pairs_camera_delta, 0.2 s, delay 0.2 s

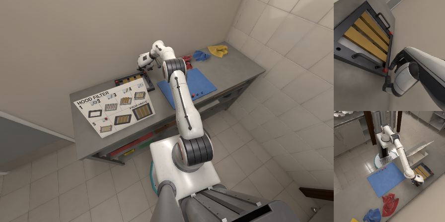R -199 -389 1062, -6 13 99, -99 13 -8, 13, tips 25 43 154, 25 91 157, 9 62 103, -14 58 87, -31 56 81. Base. Camera 1640, 0 -50 -87

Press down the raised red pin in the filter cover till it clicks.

position x=+9 y=+12 z=+22 rotation rx=+0.4 ry=+0.2 rz=-0.1 grip=-1 thumb thumb_x=+0 thumb_y=+0 thumb_z=+0 index index_x=+0 index_y=+0 index_z=+0 middle middle_x=-1 middle_y=+0 middle_z=+2 ring ring_x=+0 ring_y=+0 ring_z=+5 little little_x=+1 little_y=+0 little_z=+3 | base forward=+0 left=+0 turn_left=+0.0
